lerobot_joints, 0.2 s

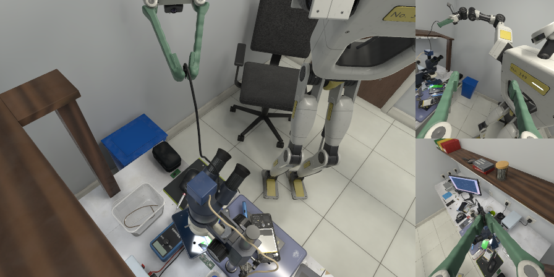R joints 40 136 -32 97 -7 39 -62, 520 -662 681, 78 17 -61, 21 -98 0, 4. L joints 93 35 -41 104 -64 53 -105, 416 49 634, -50 -85 -16, -87 48 12, 124. Torso joints 515. Camera 857 -642 960, -59 5 -81, 0 100 5
{"right_j1.pos": 39.9, "right_j2.pos": 136.5, "right_j3.pos": -31.8, "right_j4.pos": 96.6, "right_j5.pos": -6.7, "right_j6.pos": 38.8, "right_j7.pos": -62.0, "right_grip.pos": 3, "left_j1.pos": 93.3, "left_j2.pos": 35.3, "left_j3.pos": -40.9, "left_j4.pos": 104.3, "left_j5.pos": -63.7, "left_j6.pos": 52.8, "left_j7.pos": -105.1, "left_grip.pos": 100, "t1.pos": 514.9}

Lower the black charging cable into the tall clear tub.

{"right_j1.pos": 40.3, "right_j2.pos": 136.6, "right_j3.pos": -26.9, "right_j4.pos": 94.2, "right_j5.pos": -11.8, "right_j6.pos": 40.5, "right_j7.pos": -61.1, "right_grip.pos": 0, "left_j1.pos": 93.4, "left_j2.pos": 35.3, "left_j3.pos": -40.9, "left_j4.pos": 104.2, "left_j5.pos": -63.7, "left_j6.pos": 52.8, "left_j7.pos": -105.2, "left_grip.pos": 100, "t1.pos": 514.7}
